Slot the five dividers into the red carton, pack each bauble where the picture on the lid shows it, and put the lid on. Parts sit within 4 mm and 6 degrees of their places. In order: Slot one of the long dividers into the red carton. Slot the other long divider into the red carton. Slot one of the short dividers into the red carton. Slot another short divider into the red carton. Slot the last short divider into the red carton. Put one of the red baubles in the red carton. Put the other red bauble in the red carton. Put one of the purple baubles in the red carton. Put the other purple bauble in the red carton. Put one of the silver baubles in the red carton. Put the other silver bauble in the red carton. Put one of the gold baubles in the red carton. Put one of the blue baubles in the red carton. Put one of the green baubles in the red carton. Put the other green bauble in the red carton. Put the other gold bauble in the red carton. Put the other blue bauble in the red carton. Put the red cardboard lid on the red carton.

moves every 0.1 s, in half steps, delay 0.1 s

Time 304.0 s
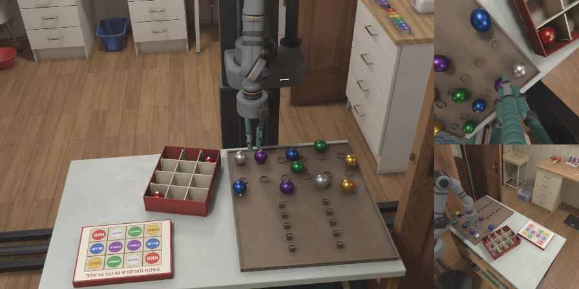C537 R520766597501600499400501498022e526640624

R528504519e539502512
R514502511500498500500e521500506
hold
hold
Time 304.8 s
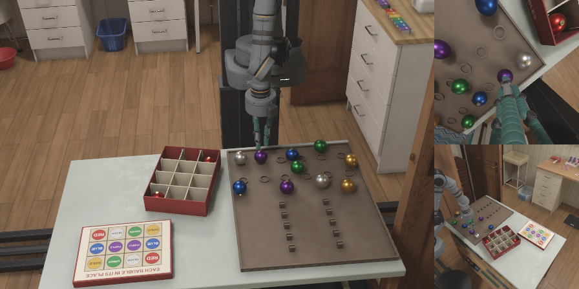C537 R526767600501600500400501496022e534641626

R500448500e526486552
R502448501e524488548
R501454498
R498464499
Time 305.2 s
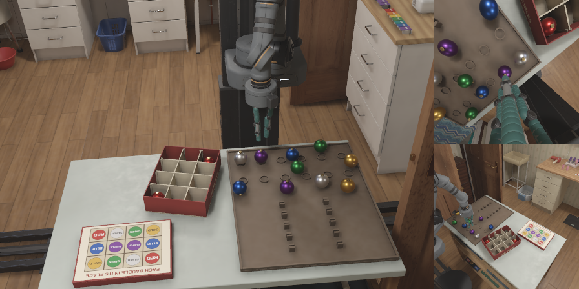C537 R527756600501600499400501495022e539637638

R498478499
hold
hold
hold
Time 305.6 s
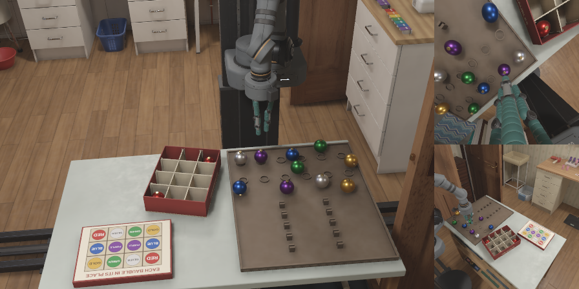C537 R526752600500600500400500495022e539637640

R500522500
R500544500e501512463
R501560498e502522451
R504564498e496526452
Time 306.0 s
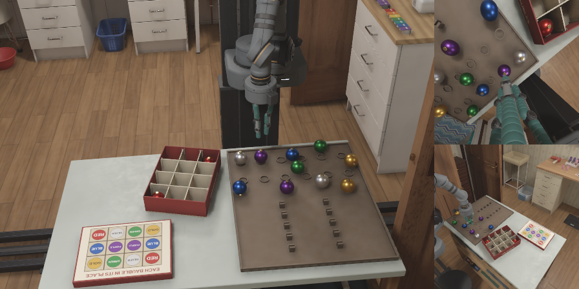C537 R526757600501600500400501496022e539638636

R503560500500500503500e497530455
R500550500e498526466
R500540500e497524475
R500530500
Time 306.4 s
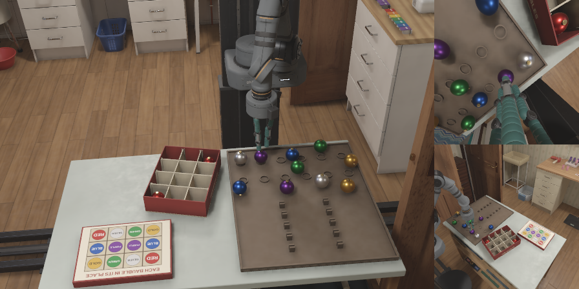C537 R527770600500600501400500496022e538645625

R500516500
hold
hold
hold
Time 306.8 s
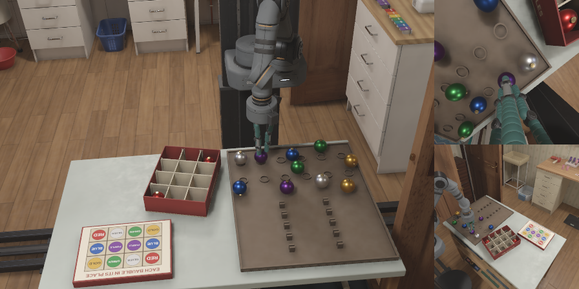C537 R527773600500600501400500496022e537647623

R500500500500500500486
hold
hold
hold
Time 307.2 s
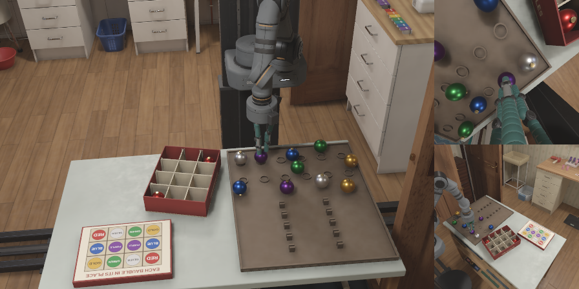C537 R527773600500600500400500496016e537647623

hold
hold
R500486500
R500460500
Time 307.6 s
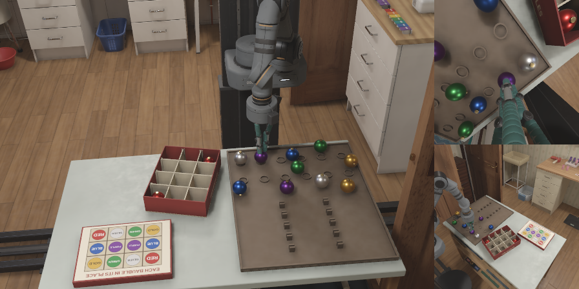C537 R527773600500600500400500496009e537647623

R489438494
R471426485
R446434472
R423454459
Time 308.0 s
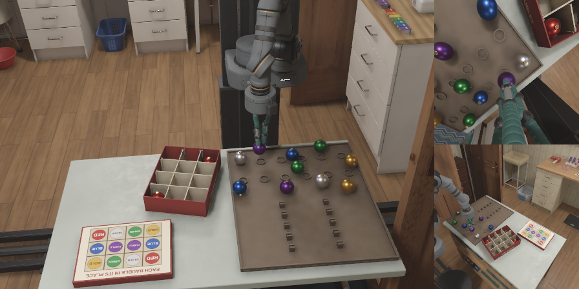C537 R524762599499600500400499496009e539641632

R408474453500500500500
R403484449
R403490449
R403498449
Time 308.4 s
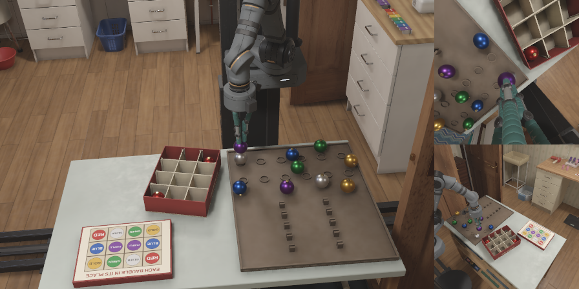C537 R504754588500600500400500495009e525643625

R403504449
R403506449
R405506450
R406504451497500500500
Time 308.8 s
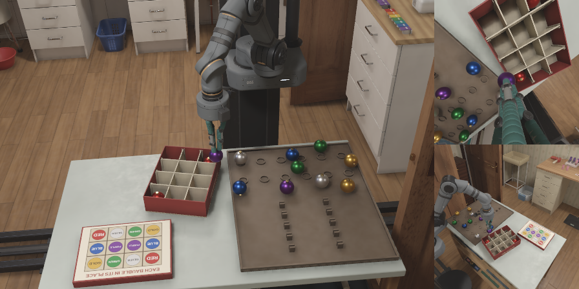C537 R483754577500600501400500496009e510649615

R414504455
R423504459
R435504466
R449502474
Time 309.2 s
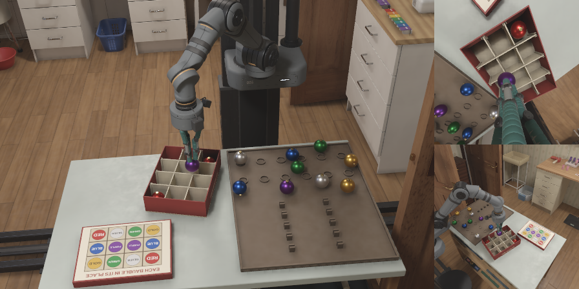C537 R467755569500600501400500496009e499655610

R466502482
hold
hold
hold
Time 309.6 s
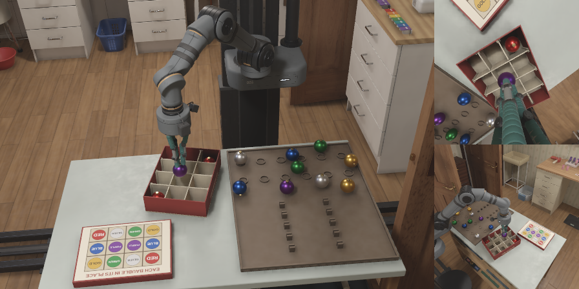C537 R459756565500600500400500496009e493659607

R500498500
hold
hold
R502522501
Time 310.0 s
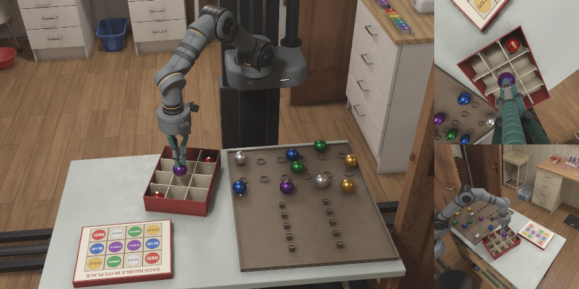C537 R459756565500600500400500496009e493658607

R503544500
R501558498
R500558500
R499550502500500500500
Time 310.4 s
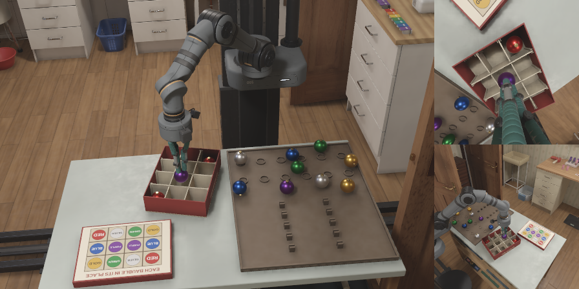C537 R459763565500600500400500495009e492662605

R500540500e498526489
R500532500
R502522501
R500510500
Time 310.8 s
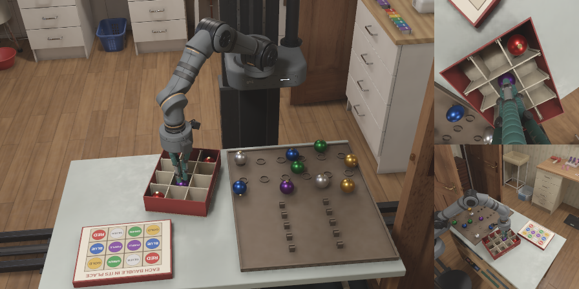C537 R459773565500600500400500495009e491667602

hold
R500500500
hold
R500500500500500500513
hold
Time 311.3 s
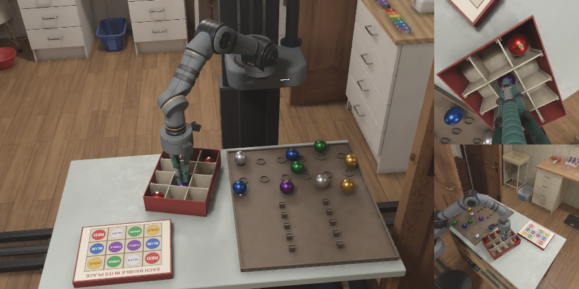C537 R459774565500600500400500495009e491668602

hold
hold
hold
hold
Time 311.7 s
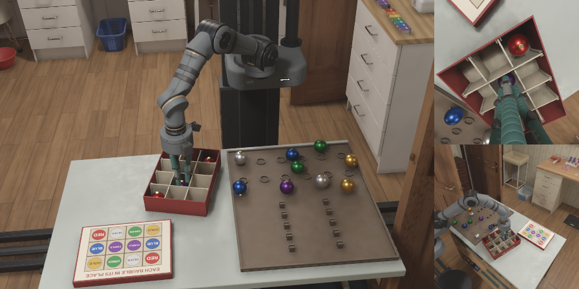C537 R459774565500600500400500495022e491668602

R500496500
R500476500
R507454500
R531450499500508500500
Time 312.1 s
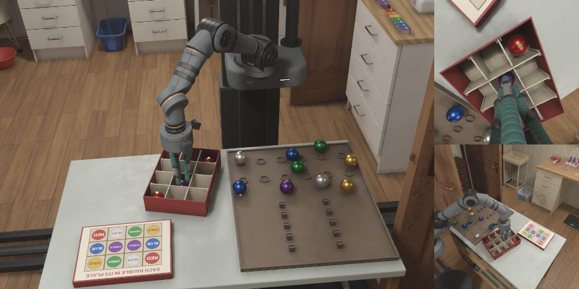C537 R459771565500600500400500496022e491666603

R562460497500516500500
R588476494500520500500
R599490492501522498500
R603496493501524498500
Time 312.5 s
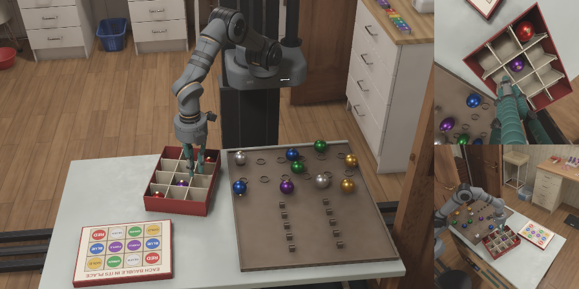C537 R474763564500600499400500507022e501660605

R600498493500524500500
R602500495500524500500
R604502496501524498500
R603504493501524498500
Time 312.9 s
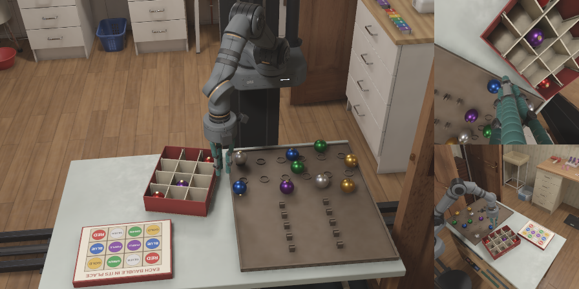C537 R498763562500600499404500527022e520656606

R602504492500524500500
R602504495500524500500
R602504495500524500500
R599506495500522500500
